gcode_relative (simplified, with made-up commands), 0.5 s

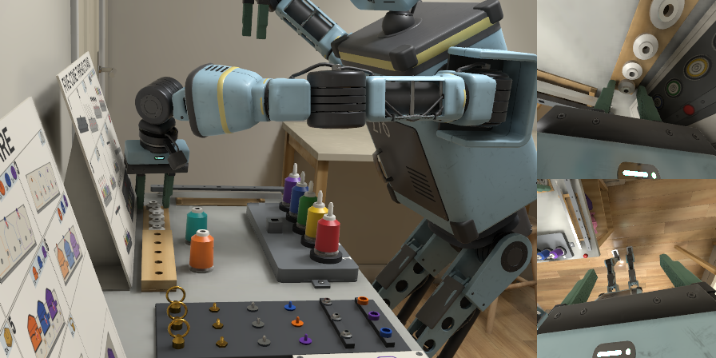R 406 -148 336, 0 0 -100, 0 -100 0, 110. L 660 107 20, 1 -26 -97, 100 5 0, 38. Base. Camera 821 1285 383, -30 -92 -25, -95 30 7

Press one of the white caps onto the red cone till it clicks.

T2 G91 G1 X0.1 Y0.0 Z1.8 A0.0 B0.0 C0.0 S16.2
